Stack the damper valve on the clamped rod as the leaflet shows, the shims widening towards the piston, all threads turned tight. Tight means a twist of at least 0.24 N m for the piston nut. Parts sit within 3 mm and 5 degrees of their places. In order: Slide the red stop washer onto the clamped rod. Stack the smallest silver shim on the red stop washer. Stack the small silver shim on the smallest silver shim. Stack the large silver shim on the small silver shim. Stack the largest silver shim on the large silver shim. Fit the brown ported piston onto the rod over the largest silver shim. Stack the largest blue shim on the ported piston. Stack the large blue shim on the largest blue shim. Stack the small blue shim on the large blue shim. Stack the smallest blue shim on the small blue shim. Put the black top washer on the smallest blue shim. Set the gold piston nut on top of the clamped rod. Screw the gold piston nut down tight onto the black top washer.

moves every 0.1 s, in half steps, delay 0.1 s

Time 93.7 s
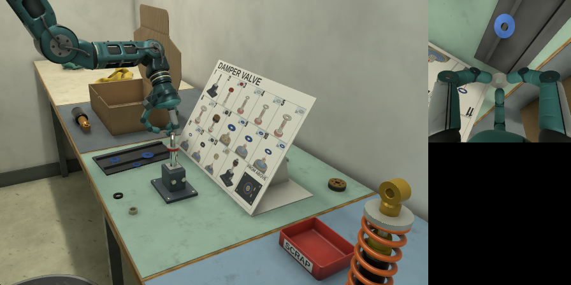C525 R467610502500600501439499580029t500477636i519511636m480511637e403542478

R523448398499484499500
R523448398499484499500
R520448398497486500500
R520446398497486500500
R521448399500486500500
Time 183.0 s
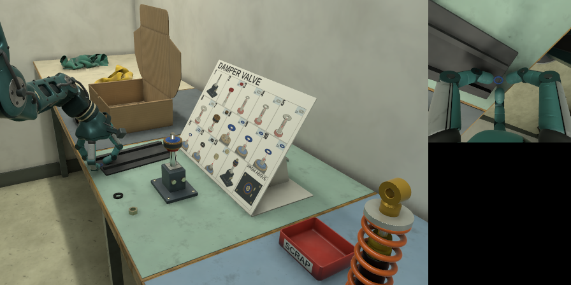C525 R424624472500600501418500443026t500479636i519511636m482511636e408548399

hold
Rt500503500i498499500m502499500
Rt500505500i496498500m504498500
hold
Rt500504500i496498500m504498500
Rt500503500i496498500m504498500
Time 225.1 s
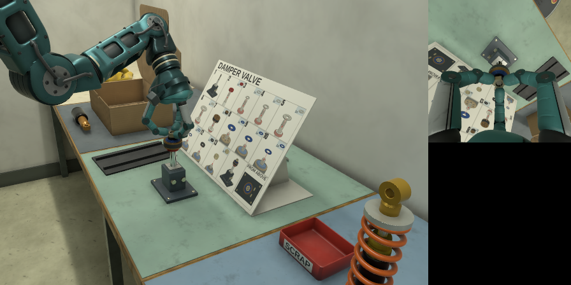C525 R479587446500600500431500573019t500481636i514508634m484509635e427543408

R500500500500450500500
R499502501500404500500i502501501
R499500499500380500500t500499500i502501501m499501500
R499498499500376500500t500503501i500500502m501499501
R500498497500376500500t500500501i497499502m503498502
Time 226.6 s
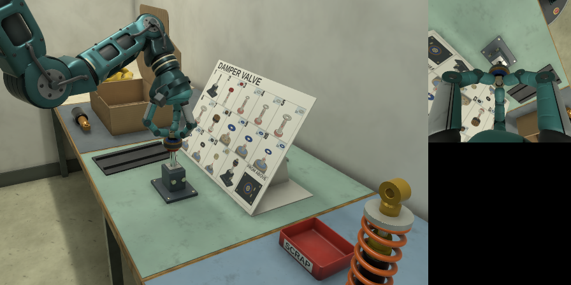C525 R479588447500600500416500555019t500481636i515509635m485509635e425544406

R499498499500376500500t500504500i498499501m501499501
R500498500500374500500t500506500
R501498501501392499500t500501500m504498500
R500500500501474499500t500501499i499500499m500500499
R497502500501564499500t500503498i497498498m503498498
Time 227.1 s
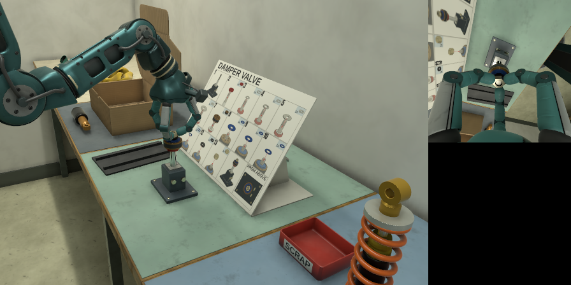C525 R479587446500600500408500460019t500482637i515508637m485509636e418547395

R499500501500614500500t500507496i493496495m507496495
R500500500500624500500t500508495i492495494m509495494
R500500500500626500500t500505496i496498496m505497496
R500500500499610499500t500500499i502501500m500500499
R500500500499526499500t500496501i505503502m496502502
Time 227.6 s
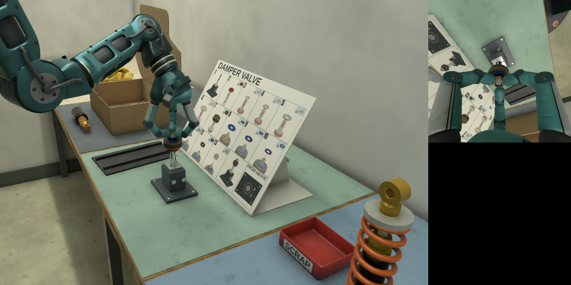C525 R479588446500600501416500555015t500483636i513507634m486508635e423545404

R499498499500434500500i506503502m495503502
R499498499500386500500t500496501i506503502
R500498497500376500500t500504501i498499501m502499501
R501500499500376500500t500506500m504498500
R501500501501392499500t500501500
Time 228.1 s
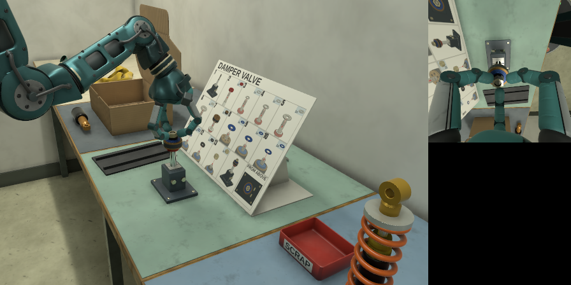C525 R479588446500600499400500492024t500480637i517510637m483510637e420547399

R500502503501474499500t500502498i499499499m501499499
R497500500500564500500t500504496i496498496m504498496
R497500500500614500500t500508495i492495493m508495493
R500500500500626500500t500509495i491495493m510494493
R500500500500626500500t500506496i495497496m506497496
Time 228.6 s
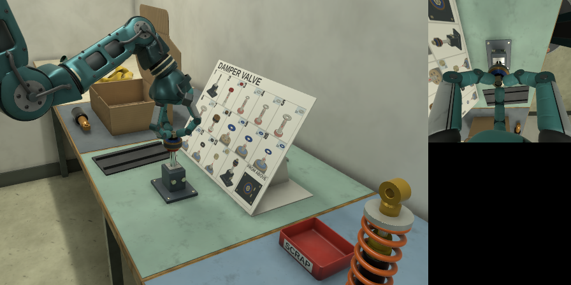C525 R479588446500600500401500514016t500482636i513507634m486508634e420547398

R501498499499608499500t500500499i501501500m500500499
R501498499499526499500t500496500i505503502m496502502
R499498499500436500500i506503503m495503502
R497500497500386500500t500496501i506503503
R499500499500374500500t500504500i499499501m501499501
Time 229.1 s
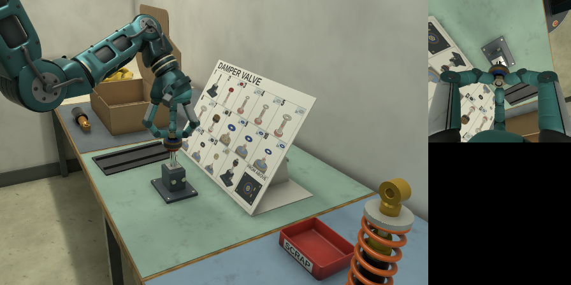C525 R479588446500600500407500536024t500479636i517510636m483510636e423545404

R500500500500374500500t500506500i496498500m504498500
R501498501501392499500t500501500
R501500501501474499500t500501499i499499499m501500499
R499500501501564499500t500503497i496498497m503498497
R499500501501614499500t500507496i493496494m508496494
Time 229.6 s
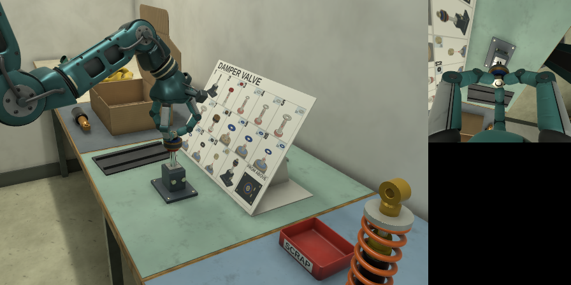C525 R479588446500600500404500471019t500481636i515508636m485509636e418548395

R500500500500626500500t500509495i490494493m510494493
R500500500500626500500t500506496i495497496m506497496
R500500500500608500500t500500499i501500500m500500499
R501500499500526500500t500497501i505503502m496502502
R500500497500436500500t500496501i506503502m495503502
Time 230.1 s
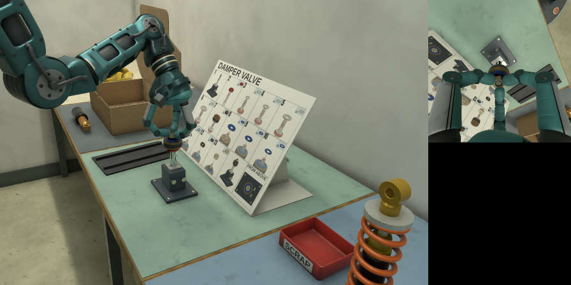C525 R479588447500600500424500565016t500482636i513508634m486508635e425544406

R499500499500386500500t500496501i506503502m495503502
R499498499500374500500t500503500i499499501m501499501
R500498500500374500500t500506500i496498500m504498500
R501500501501392499500t500503500
R501500501501474499500t500501499i500500499m501500499
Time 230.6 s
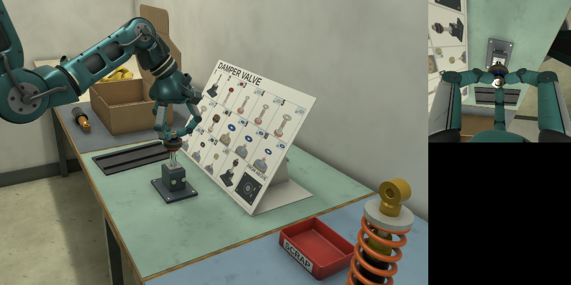C525 R479588446500600499404499471020t500482637i516509636m484509637e419547396

R497500500501564499500t500502498i498499498m503499498
R497500500501614499500t500506496i494496495m507496495
R499500501500624500500t500508495i491495494m509495494
R500500500500626500500t500505496i496497497m505497496
R500500500499616499500t500500499i501501500m500500499
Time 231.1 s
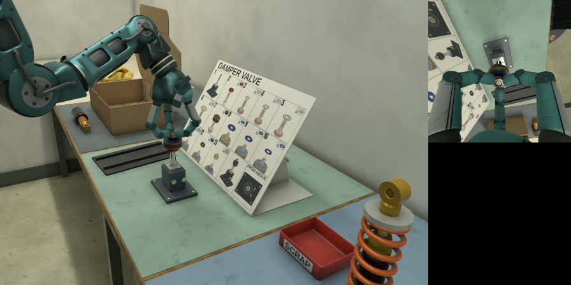C525 R479588446500600500406500535016t500482636i513508634m486508635e421546401

R501498499499576499500t500497500i505503502m496502501
R500498497500530500500t500496501i506503503m496503502
R499500499t500496501i505503503m495503502
Rt500498500i502501501m498501501
R501500501500490500500
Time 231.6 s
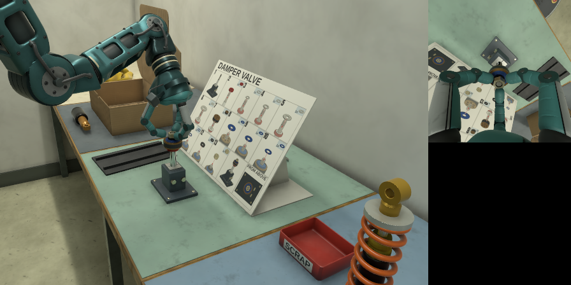C525 R479588446501600500432500573026t500478637i518511637m481511637e426543408

R501500501500450500500t500501500
R499500501499406501500
R499500499500380500500
R500500497500376500500t500503500i498499500m503498500
R500500497501376499500t500505500i496497500m505497500
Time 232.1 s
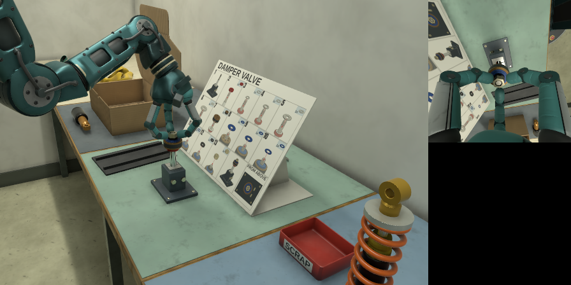C525 R479588446500600500401500514026t500479636i518511637m481511637e422546401

R500498500501392499500t500502500
R500500500501474499500t500500499i498499500m502499500
R500502500500564500500t500502498i498499498m502499498
R499502501500614500500t500505496i494497495m506496494
R500500500500626500500m506496495
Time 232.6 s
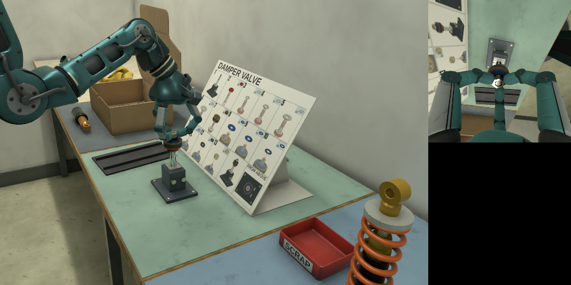C525 R479588446500600500400500491018t500481636i514508636m486508636e418547396

R500498500500626500500t500501500i499499500m502499500
R501498499499608499500t500498501i502501502m499501501
R501498499499526499500t500497501i503502502m498501501
R499500499500436500500t500497500i504502501m497501500
R499500499501386501500t500498500m498501500
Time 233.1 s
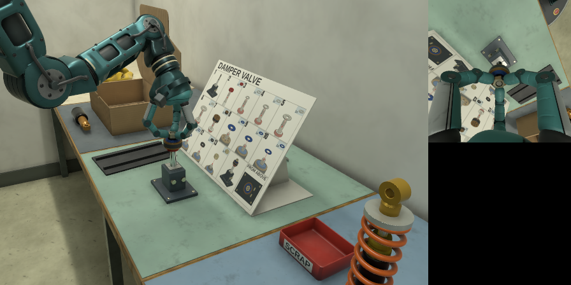C525 R479588447500600500417501555020t500480636i515509636m485509637e425544406

R499498499500374500500t500504500i498499500m503498500
R501498499501374499500t500503499i498499499m502499499
R501500501501392499500t500505498i494496497m506496497
R501500501501474499500t500508495i491495494m509495493
R500500500500564500500t500509494i489494492m511493491
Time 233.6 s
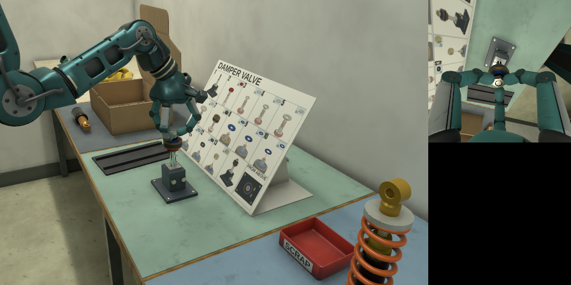C525 R479588446500600500408500460017t500482636i514508635m486508636e418548395

R500500500500614500500t500506496i492495494m509495493
R500500500500626500500t500505497i494496496m507496495
R500500500500626500500t500501500i498499499m503499499
R500500500499608499500t500499500i501500500m499500500
R500500497499526499500t500498500i501501500m499501500
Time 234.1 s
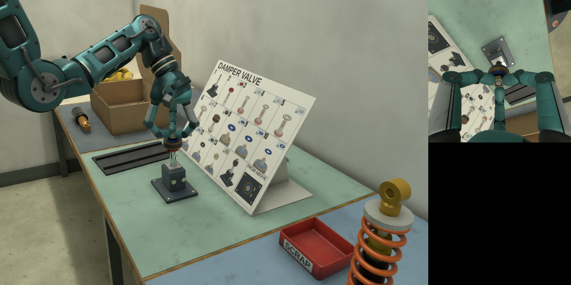C525 R479588447500600500416500555016t500482635i513507635m486508636e423545404

R499500499500436500500t500498500i502501500m498501500
R499500499501386501500t500498500i502501500m498501500
R499498499500374500500t500503501i499500502m499500501
R501500499501374499500t500502500i499499500m502499499
R501500501501392499500t500506498i494496497m507496496
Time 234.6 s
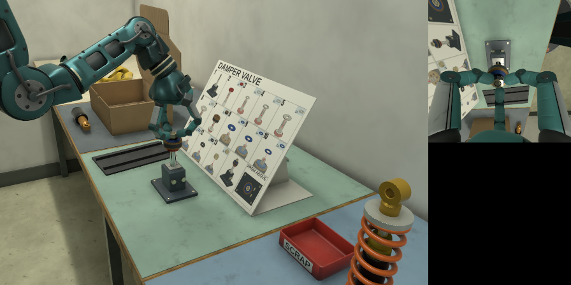C525 R479588446500600499400500492020t500480636i515508636m484509636e420547399

R500500503501474499500t500509494i490494492m512493492
R499500501501562499500t500509494i490494492
R499500501501612499500t500508495i492495494m510494494
R499500501500626500500t500505498i495497497m506497497
R500500500500626500500t500502499i498499499m502499499
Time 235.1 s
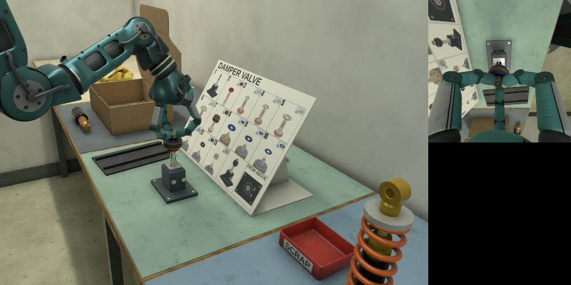C525 R479588446500600500401500513015t500483636i513507635m486508635e419547398

R500500500500618500500t500499500i501500500m499500500
R501500499499576499500t500499500i501501500
R500500500500530500500t500498500i502501500m499500499
Rt500498500i502501500m499501499
Rt500498499
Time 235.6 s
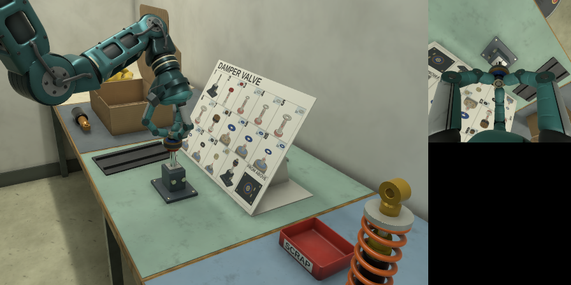C525 R479588446501600500431500573020t500481636i514508635m484509636e426543408

R501500499500494500500
R501502501500468500500
R500502500500438500500
R499500499500420500500i501501500
R499498499500422500500t500502501i499500501m501499501
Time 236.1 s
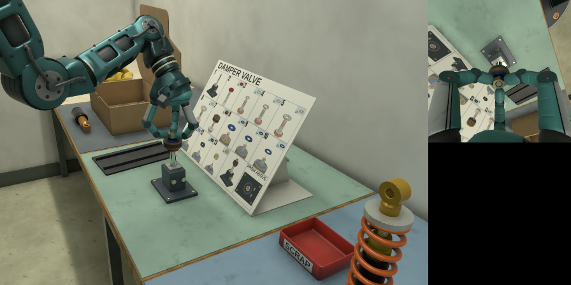C525 R479588446500600500413500550022t500479635i515509635m483510635e424544405

R500500500500450500500t500505501i497498501m503498501
Ri497498501
R501500501501498499500t500504501i496498501m504498501
Rt500499500i496498500m499500500
Rt500503497i495497496m505497496
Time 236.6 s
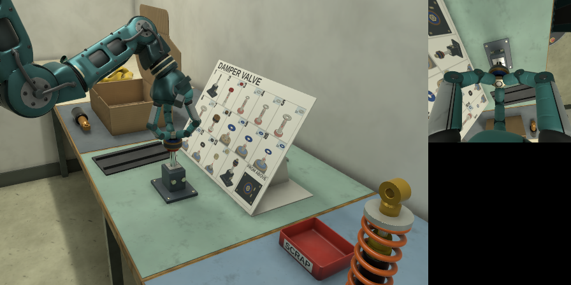C525 R479588446500600500402500522016t500483637i513508637m485508637e421546400

Rt500513491i484491486m517490486
Rt500520484i476486475m525485476
Rt500516488i480489482m521488482
Rt500516489m520488483
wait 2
R500500500500520500500m520488482
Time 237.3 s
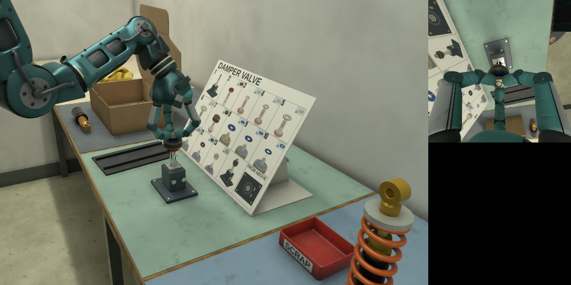C525 R479588446500600500402500522014t500484636i512507636m486508636e421546400

R500500500500538500500
R500500500500548500500t500517487i479488480m521487480
R500500500500550500500t500519485i477487476m524486477
R500500500500548500500t500520483i475485473m526485474
R500500500499542501500t500521482i474485471m527484472
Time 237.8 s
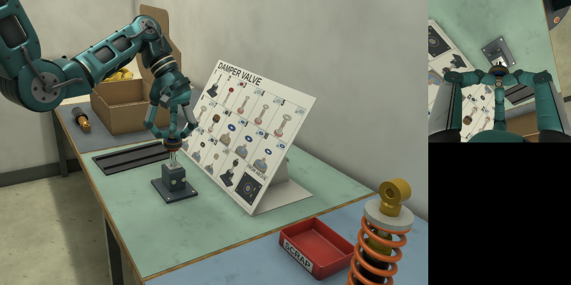C525 R479588446501600501416500554014t500484636i512507636m486508636e423545404

R500500500499540501500
R501500499500538500500
R501500499500524500500
hold
hold
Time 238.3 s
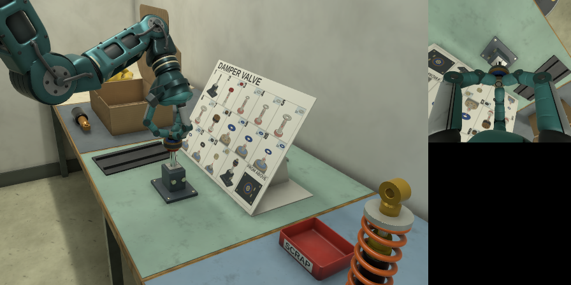C525 R479588447500600500434500575014t500484636i512507636m486508636e427543408

R501500499500502500500
hold
Rt500512492i485491487m516491488
Rt500500499i499500500m501500500
Rt500499500i501500500m499500500
Rt500498500i501501500m499501500
Rt500498500i502501500m498501500
Rt500497500i502501500m498501500
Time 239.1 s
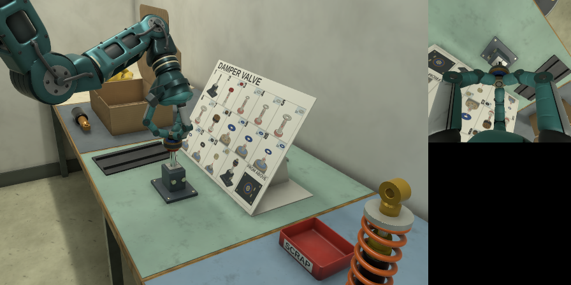C525 R479588446500600500434500575017t500483636i513508636m485509636e427543409

Rt500497500i503502500m497502500
hold
Ri503502500m499501500
hold
hold
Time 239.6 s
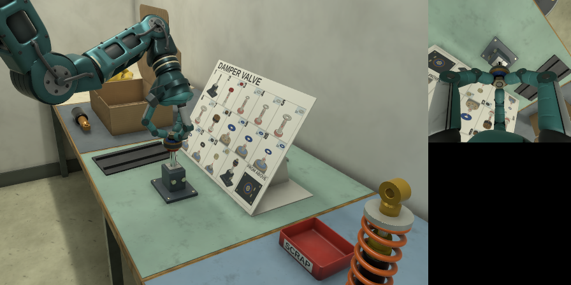C525 R479588446500600500434500575024t500479636i517510636m482511636e427543409

Rt500500501
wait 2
R500500500500462500500
R500500500500422500500
R499500499500402500500
R499500499500402500500
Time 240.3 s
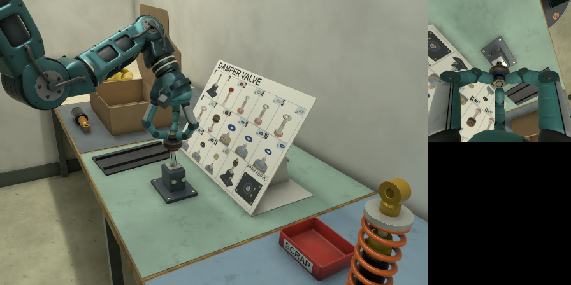C525 R479588447500600500412500548025t500479637i518510636m482511636e424544405

R499500499500402500500
R499500499501408499500t500503500i498499500m502499500
R501500499500442497500t500505500i496498500m504498500
R501500499500476497500t500505500
R500500500500496500500t500499500i496498500m504498500
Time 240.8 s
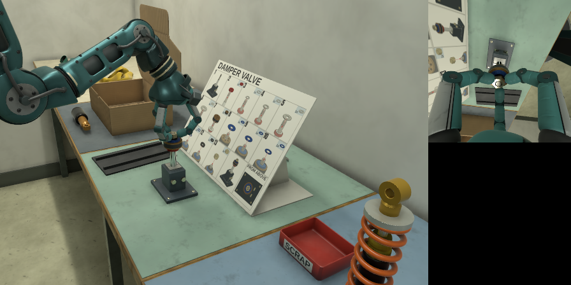C525 R479588446501600500402501480020t500482637i516509636m484509636e418547396

Ri496498500m504498500
Rt500498499i496498500m501500500
Rt500505497i495497496m505497496
Rt500515491i484491486m516491486
Rt500521485i476486475m525486475
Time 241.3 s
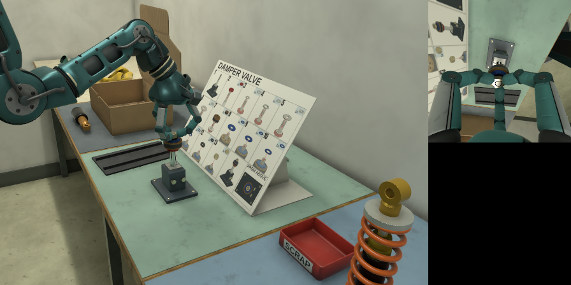C525 R479588446501600500402501480015t500482636i512507636m486508636e418547396

hold
Rt500521483i475485473m526485473
Ri474485472m527485472
Rt500522482
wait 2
R500498500500524500500
R500498500500548500500
R500498500500560500500
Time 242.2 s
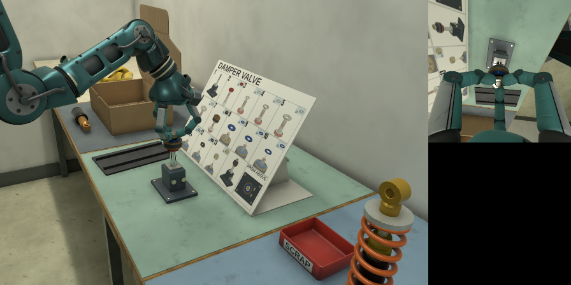C525 R479588446500600500401500485014t500484636i512507636m487508636e418547396

R500498500500560500500
R500498500500554500500
R500498500500546500500
R500498500500542500500
R501498499500540500500
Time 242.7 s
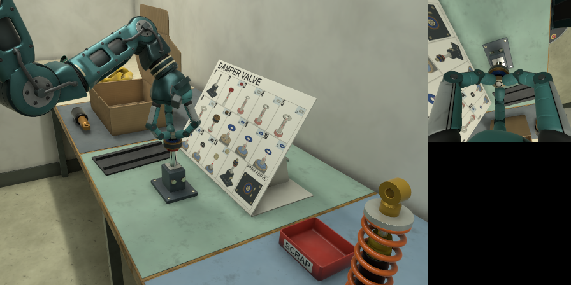C525 R479588446500600500405500531014t500484636i512507636m487508636e422546402

R501498499500528500500
hold
Ri473485471m528485471
hold
hold
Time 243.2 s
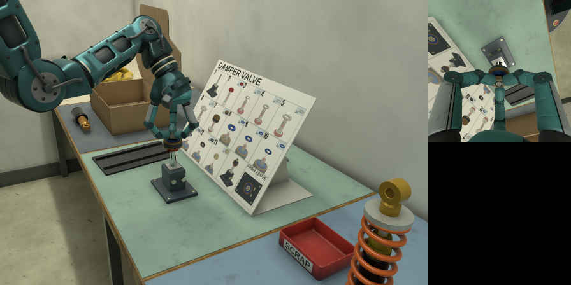C525 R479588446500600500412500547014t500484636i512507636m487508636e423545404

R500498497500510500500
R500498497500520500500
R500498497500530500500i473486471m528485470
R501498499500538500500i473486471m528485470
R500498497500542500500t500522481i473486471m528485470
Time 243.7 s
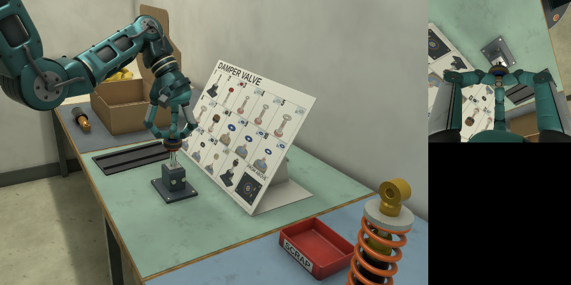C525 R479588447500600500417500556014t500484636i512507636m487508636e424544405

R500498497500542500500i473486471m528485470
R500498497499528499500i473486471m528485470
R500500497499514499500i473486471m528485470
R500500497500506500500i472486471m528485470
Rt500522480i472486471m528486470
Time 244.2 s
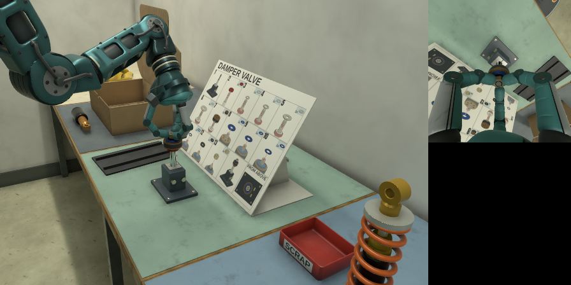C525 R479588447501600500433501574015t500484636i513507636m486508636e427543408

Rt500517486i477489479m523488479
Rt500506496i491495494m509495494
Rt500499500i500500501m500500501
Rt500498500i501501500m499501500
Rt500498500i502501500m498501500
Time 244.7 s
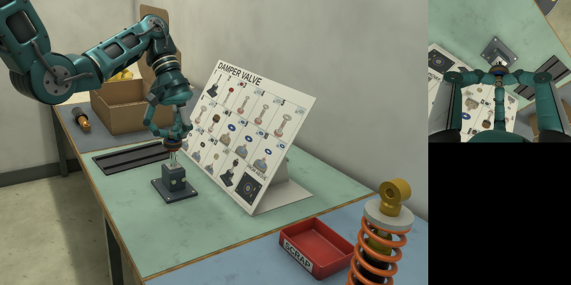C525 R479588447501600500434500575016t500483637i513507637m486508637e427543409

Rt500497500i502501499m498501499
Rt500496500i505503500m497502500
Rt500497500m497502499
Rt500499500
hold
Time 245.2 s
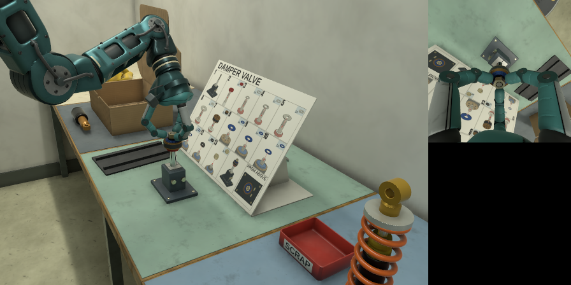C525 R479588446501600500434500575026t500478637i518510637m482510637e427543409

hold
hold
R500500500500456500500
R500500500500412500500
R499500499500392500500
R499498499500392500500
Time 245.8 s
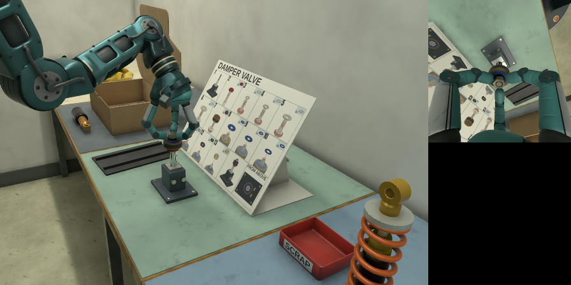C525 R479588446500600500410500544027t500479637i519511637m481511636e424545405

R499500499500390500500
R500500500501396499500t500504500i497498500m502499501
R501500499501434499500t500506500i495497500m504498501
hold
R500500500500496500500t500499500i495497500m505497500
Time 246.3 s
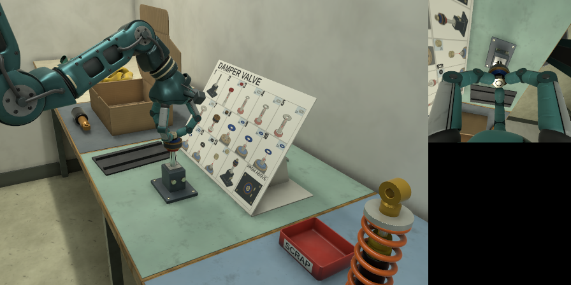C525 R479588446500600500405500468020t500482637i516509637m483510637e418548395

Rt500498499i495497499m505497499
Ri499500499m505497499
Rt500501499i498499498m501499499
Rt500510494i487493490m512493490
Rt500517489i479488481m520488481
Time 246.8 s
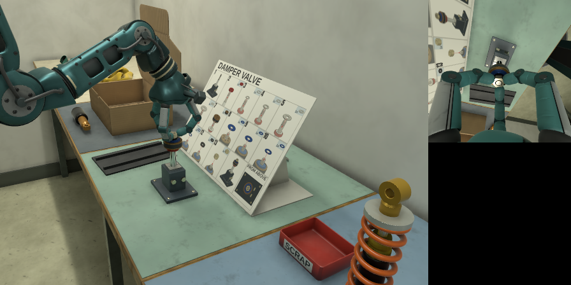C525 R479588446500600500405500468017t500481636i514508637m487508637e418548395

Rt500516489i478487480m521488480
Rt500516488i477487478m522487479
Rt500518486i475486475m524486476
Rt500520484i473484471m526485472
Rt500521483i472484469m527485470
hold
R500500500500502500500
R500500500500508500500
R500500500500518500500
R500500500500528500500
